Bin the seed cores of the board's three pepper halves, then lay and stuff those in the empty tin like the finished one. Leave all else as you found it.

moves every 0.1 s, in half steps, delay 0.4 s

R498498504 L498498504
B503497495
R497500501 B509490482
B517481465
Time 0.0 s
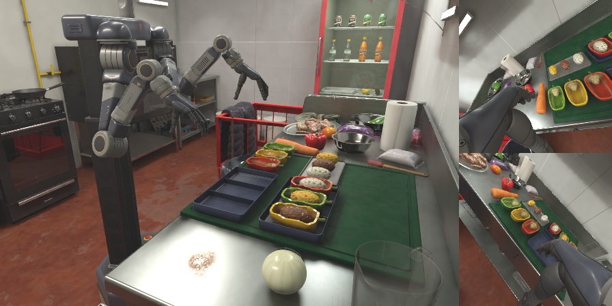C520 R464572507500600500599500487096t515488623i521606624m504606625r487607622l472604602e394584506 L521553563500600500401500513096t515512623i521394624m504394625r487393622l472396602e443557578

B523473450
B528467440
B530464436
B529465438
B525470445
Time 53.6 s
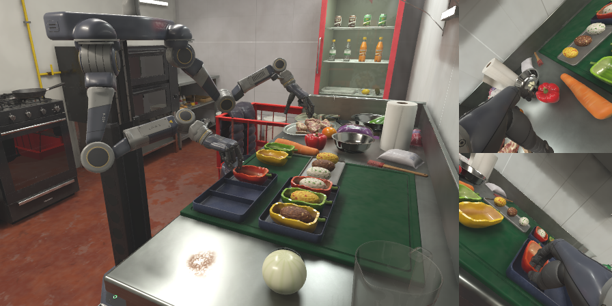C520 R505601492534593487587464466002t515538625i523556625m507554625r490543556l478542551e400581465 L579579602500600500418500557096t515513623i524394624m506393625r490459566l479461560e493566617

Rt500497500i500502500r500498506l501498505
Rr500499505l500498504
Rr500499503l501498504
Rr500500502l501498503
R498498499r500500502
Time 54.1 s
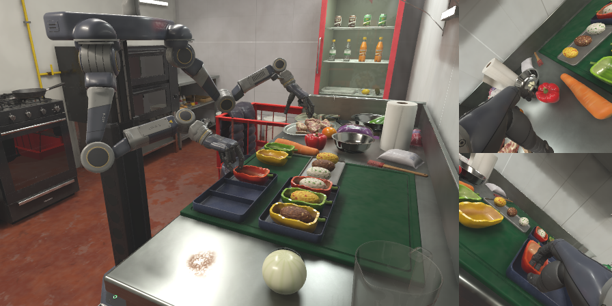C520 R505601492534593487587463466012t515533625i523561625m507559626r490543556l478542551e400581465 L579579602500600500418500557096t515513623i524394624m506393625r490459566l479461560e493566617

R499496497t499500500r500500502l500500502
R498488499r500500502
R496478500r500500502
R492462503r500500502l500501501
R490446506e519500503
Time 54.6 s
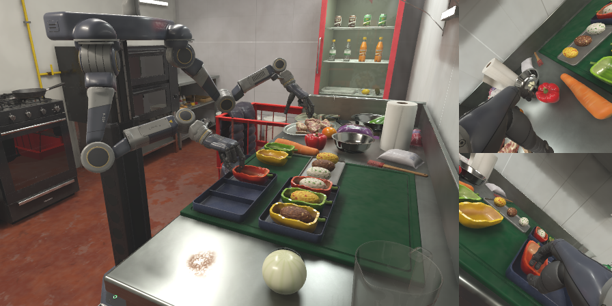C520 R505601492534593486587463466015t515532625i524561625m507562626r490541563l479538557e400581465 L579579602500600500418500557096t515513623i524394624m506393625r490459566l479461560e493566617

R502450523r500499501e530512529
R517472547500502500500e547516549
R524488564501504503500e569502528
R530494574e592484509
R535498581500504500500e603474510
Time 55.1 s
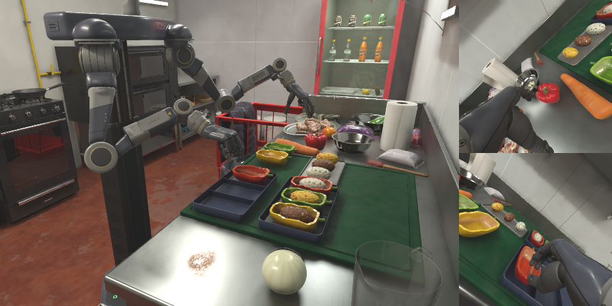C520 R504591493534593486587463466015t515532625i524561625m507562626r490541566l478539559e403581466 L579579602500600500418500557096t515513623i524394624m506393625r490459566l479461560e493566617

R539500587502504501500e605468522
R541498592502502501500e602466538
R540498594502502501500e593464552
R539498596502504501500e581462561
R538500593502504501500e573458568
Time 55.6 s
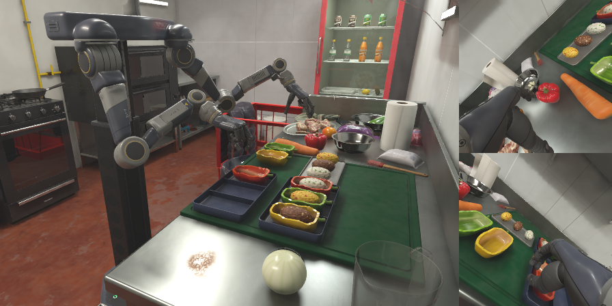C520 R513589513532594486586465463015t515532625i524561625m507562626r490540566l478539559e423580473 L579579602500600500418500557096t515513623i524394624m506393625r490459566l479461560e493566617

R539500591502502501500
R539500591502502501500
R540502590502504501500
R533508573502502501500
R524514550502500501500
